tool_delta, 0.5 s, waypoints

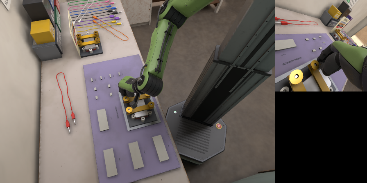R -42 663 373, 0 100 4, -73 -3 68, 0, tips 18 50 117, 25 50 123, 9 53 122, -10 43 56. Base. Camera 728, 0 86 51, 100 -1 0

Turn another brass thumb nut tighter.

R507495497501501499542t496466504i502529506m494520504r500499509 B500500500
